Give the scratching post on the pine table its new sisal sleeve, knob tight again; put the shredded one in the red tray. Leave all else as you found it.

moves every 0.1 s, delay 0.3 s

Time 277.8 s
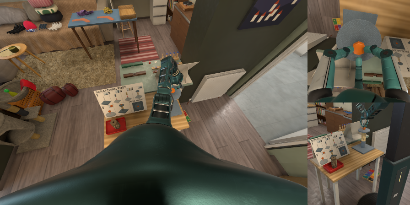C560 R539663375500600500400500510030t500477653i520512653m480512652e511614312

R501509500501446500500
R501511500501481500500
R500510500500525500500
R498510500499551501500
R498510500499559501500i503502502
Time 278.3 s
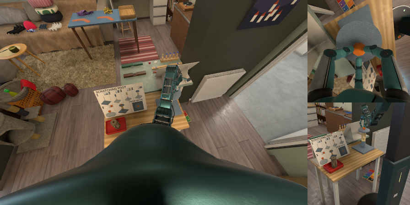C560 R539664375500600500441500419030t500477653i520511652m480512652e513627300

R498509501499561500500i504502503
R498509501499562500500
R498507501499558500500i505503504
R499506502499553499500i506503505
R499502501499531499500i507504505
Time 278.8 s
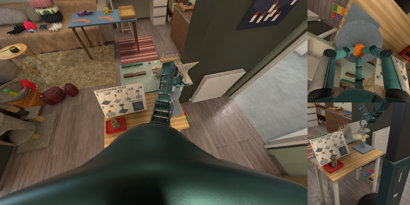C560 R540665375499600501401499484027t500477653i518510650m480511652e511619309

R499498500499495499500i508504505
R499495500499470500500i508505505
R499495498500456500500i507504503
R500497497501447499500i502501500
R500499497500442499500i497498498
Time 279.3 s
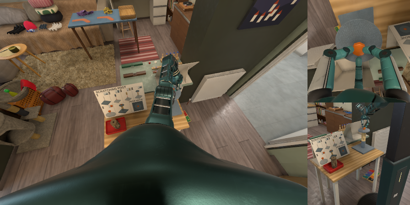C560 R539664375499600501410499544029t500477653i518511652m480512652e512606317

R501500499500441499500i496498497
R501504500500442500500
R501509500500445500500i498499499
R501510500501478500500
R501509499501521500500
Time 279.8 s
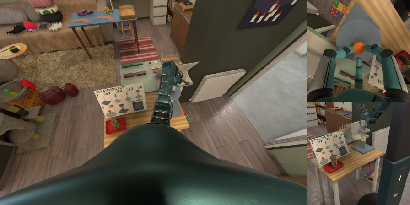C560 R539663375500600500413500451031t500477653i522513654m480512652e512623304

R499509499499549501500
R498508501499559501500
R499508501499561500500
R499507501499561500500m501499500
R498506500499558500500
